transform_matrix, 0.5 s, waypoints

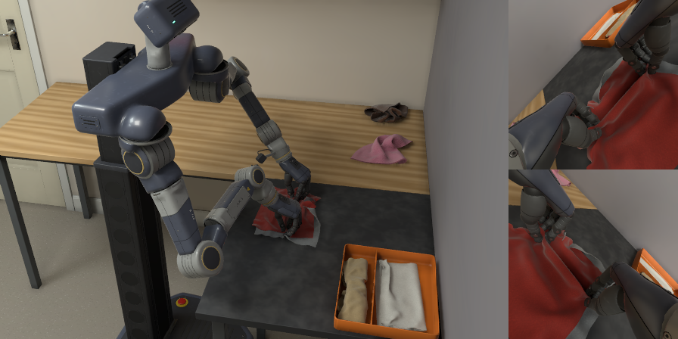R 367 80 19, 0 3 -100, 92 39 1, 2, tips 15 35 126, 22 51 126, 4 53 126, -13 48 122, -28 49 110. L 357 242 19, 0 -3 -100, -97 24 -1, 0, tips 15 -36 125, 21 -50 126, 4 -52 126, -12 -47 121, -27 -49 109. Base. Camera 689 -1295 1129, -25 81 -54, 96 29 -1
right matrix: -0.391 0.920 -0.005 0.367 0.920 0.391 0.029 0.080 0.029 0.007 -1.000 0.019; gripper: 0.002; thumb: 0.015 0.035 0.126; index: 0.022 0.051 0.126; middle: 0.004 0.053 0.126; ring: -0.013 0.048 0.122; little: -0.028 0.049 0.110
left matrix: -0.236 -0.972 0.000 0.357 -0.971 0.235 -0.029 0.242 0.028 -0.007 -1.000 0.019; gripper: 0.000; thumb: 0.015 -0.036 0.125; index: 0.021 -0.050 0.126; middle: 0.004 -0.052 0.126; ring: -0.012 -0.047 0.121; little: -0.027 -0.049 0.109
base: 0.000 0.000 0.000

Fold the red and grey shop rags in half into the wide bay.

right matrix: -0.390 0.921 -0.004 0.368 0.921 0.390 0.028 0.079 0.027 0.007 -1.000 0.042; gripper: 0.000; thumb: 0.016 0.051 0.121; index: 0.020 0.043 0.123; middle: 0.004 0.047 0.124; ring: -0.013 0.047 0.122
left matrix: -0.235 -0.972 0.000 0.357 -0.972 0.235 -0.026 0.243 0.025 -0.006 -1.000 0.042; thumb: 0.016 -0.050 0.121; index: 0.020 -0.042 0.123; middle: 0.004 -0.049 0.124; little: -0.028 -0.050 0.109
